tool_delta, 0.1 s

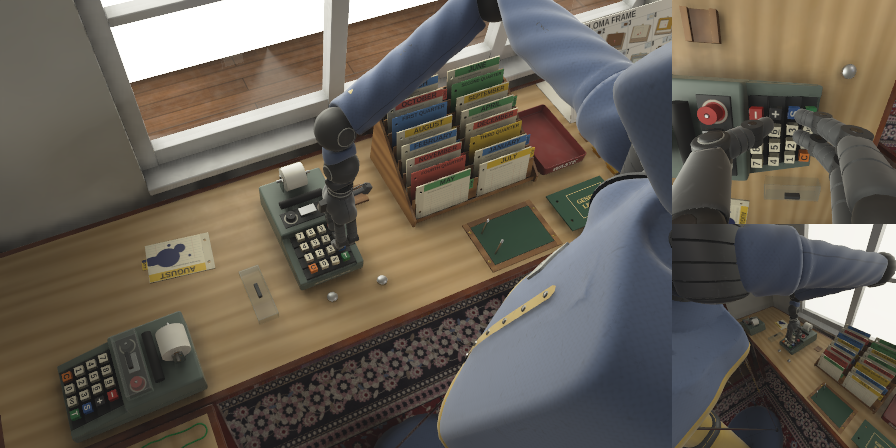R 45 1243 779, 0 100 -1, 41 -1 -91, 26, tips 0 -25 177, 15 23 178, -15 23 178. Base. Camera 1357, 3 84 54, 100 -3 0

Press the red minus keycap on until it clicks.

R507486508500500500501t500500500i500500500m500500500 B500500500
